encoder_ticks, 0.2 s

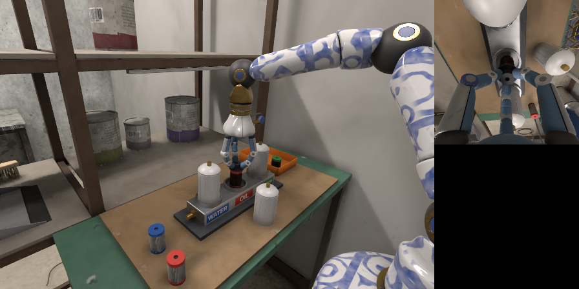R joints 51 43 70 94 -42 73 -115, 531 -41 149, 0 1 -100, -78 62 1, 20, tips 0 -17 146, 17 10 146, -15 9 146. Torso joints 472. Base. Camera 151 445 460, 64 -67 -38, -72 -70 3
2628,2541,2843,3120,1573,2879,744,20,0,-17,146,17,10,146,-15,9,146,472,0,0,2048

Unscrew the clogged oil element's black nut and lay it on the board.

2627,2536,2838,3119,1578,2879,762,7,0,-16,146,16,10,146,-14,9,146,472,0,0,2048
